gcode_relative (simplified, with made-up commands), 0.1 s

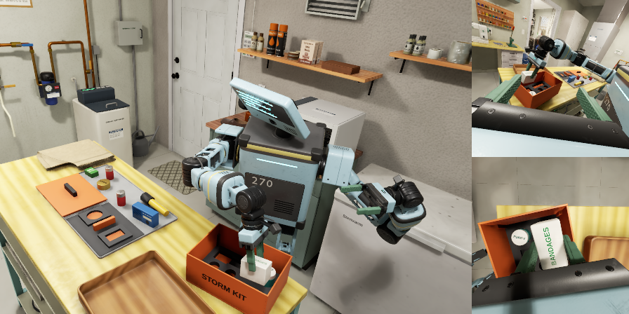R 569 27 1144, 21 24 -95, 96 -26 15, 48. L 339 288 1304, 41 -91 -8, -91 -42 4, 110. Base. Camera 1329 104 1890, -87 -20 -45, -27 96 9

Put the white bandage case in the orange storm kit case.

T1 G91 G1 X0.4 Y-0.7 Z-14.5 A-0.1 B0.1 C0.3 S39.7
